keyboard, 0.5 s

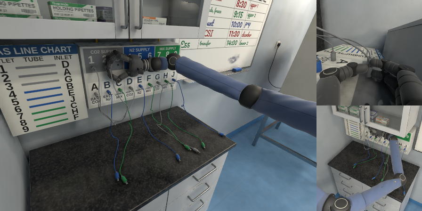R -224 215 738, -86 -1 -51, 5 -100 -7, 5, tips 0 -15 158, 15 10 160, -15 14 161. Base. Camera 644, 3 47 88, 100 -7 0

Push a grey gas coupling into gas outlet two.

> a3 f1 w4 x5
